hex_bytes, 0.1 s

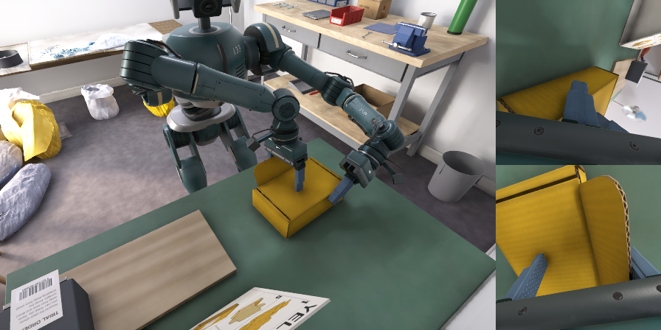R 96 509 516, 9 99 -12, -57 15 81, 91. L 213 523 451, -65 60 -48, -51 -80 -31, 0. Base. Camera 580, -1 67 74, 100 1 0

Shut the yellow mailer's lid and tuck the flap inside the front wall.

8008008008008008002F9800800800800800800FFF800800800
